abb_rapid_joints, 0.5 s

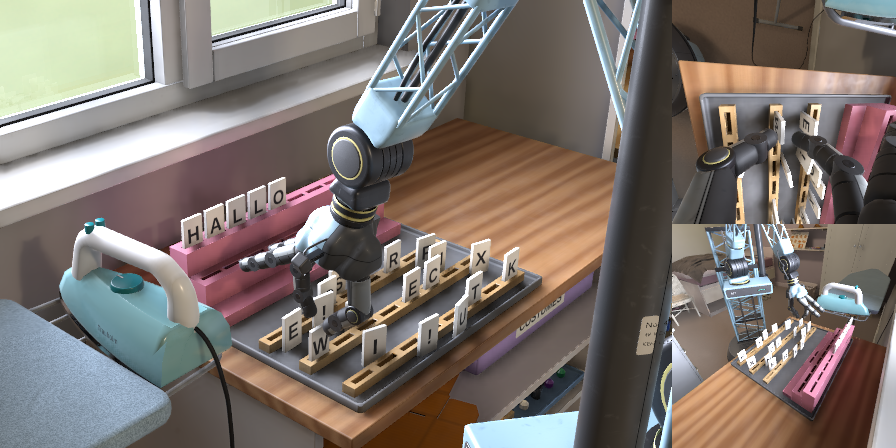R joints -26 23 6 126 -1 16 -6, 556 310 93, 21 17 -96, 76 59 27, 18, tips 0 -21 175, 30 127 155, 0 21 178, -30 127 155. Torso joints 425. Camera -621 545 823, 88 -19 -44, -20 -98 2
MoveAbsJ [-25.8,22.7,6.0,125.8,-0.7,16.0,-6.1], vmax, fine, tool0;
g_MoveTo 18.1;
Set_thumb [0.0,-20.8,175.5];
Set_index [30.3,126.9,154.9];
Set_middle [0.0,20.6,177.6];
Set_ring [-30.3,126.9,154.9];
Set_torso [425.2];

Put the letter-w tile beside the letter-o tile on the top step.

MoveAbsJ [-25.4,25.1,6.3,125.9,-0.7,13.5,-6.5], vmax, fine, tool0;
g_MoveTo 18.3;
Set_thumb [0.0,-20.9,175.4];
Set_index [30.3,127.5,154.3];
Set_middle [0.0,20.7,177.6];
Set_ring [-30.3,127.5,154.3];
